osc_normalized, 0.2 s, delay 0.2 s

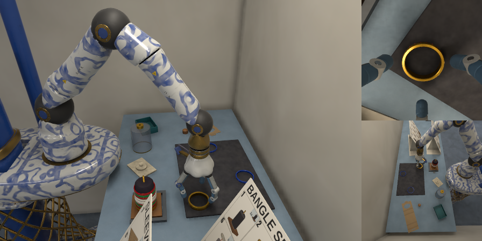R 496 -154 64, 1 0 -100, 99 17 1, 82, tips 0 -49 146, 42 24 147, -42 25 147. Base. Camera 395 -754 673, 7 86 -50, 100 -9 -2

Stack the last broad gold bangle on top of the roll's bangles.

[0.008, 0.011, -0.109, 0.000, 0.000, 0.000, 0.01, 0.000, 0.033, 0.000, -0.046, -0.026, -0.006, 0.040, -0.026, -0.006, 0.000, 0.000, 0.000]
